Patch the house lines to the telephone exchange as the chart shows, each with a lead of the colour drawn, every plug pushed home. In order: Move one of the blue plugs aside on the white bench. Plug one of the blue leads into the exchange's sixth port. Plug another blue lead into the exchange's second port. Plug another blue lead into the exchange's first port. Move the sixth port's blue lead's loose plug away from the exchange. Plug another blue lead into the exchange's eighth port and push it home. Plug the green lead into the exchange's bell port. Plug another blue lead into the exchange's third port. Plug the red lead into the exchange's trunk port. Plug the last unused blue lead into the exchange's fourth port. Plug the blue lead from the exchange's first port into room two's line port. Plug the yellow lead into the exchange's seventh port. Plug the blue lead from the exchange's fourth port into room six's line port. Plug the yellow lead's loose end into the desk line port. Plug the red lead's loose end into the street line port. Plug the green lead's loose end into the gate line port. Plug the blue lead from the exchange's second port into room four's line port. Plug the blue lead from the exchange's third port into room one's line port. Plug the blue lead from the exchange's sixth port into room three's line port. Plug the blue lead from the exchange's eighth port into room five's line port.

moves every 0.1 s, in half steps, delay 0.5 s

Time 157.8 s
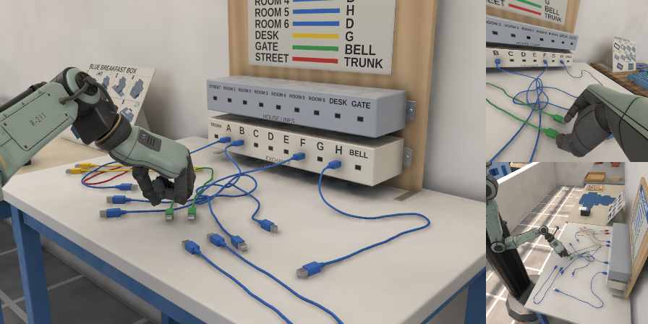C516 R464581472501592539600499499015t520532649i520580650m508552590r487548580e417538363

R500520502
R500512502
hold
hold
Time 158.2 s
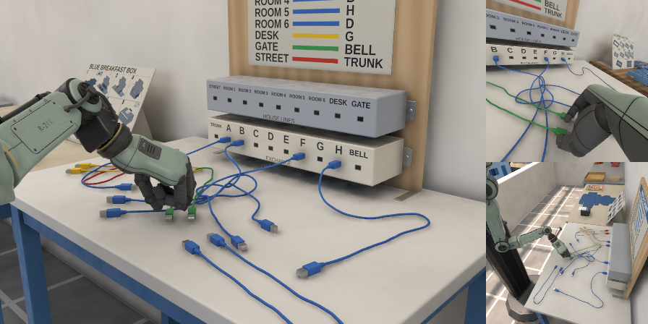C516 R464586476502592539600499495015t520532649i520580650m508552590r487548580e418539367

Rt499500500i500499500
Rt499504500i500496500
hold
Ri500495500
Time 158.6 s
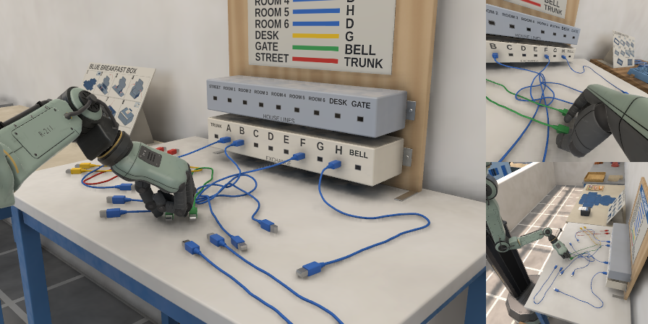C516 R464589476502592539600500495014t520533648i520580650m508552590r487548580e418539367

Rt499504500i500495500
Rt499504500
Rt500505500i501495500
Rt500506500i501495500
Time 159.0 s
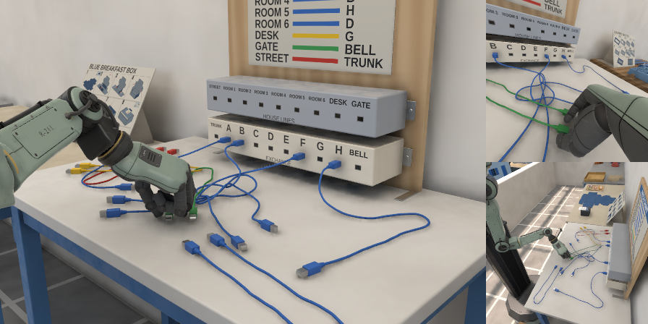C516 R464589477502592539600500495013t520533648i520579650m508552590r487548580e418539367

Rt500506500i501495500
Rt499507499i500495500
Rt499508499
Rt499507498i500496499m500500499r500500499
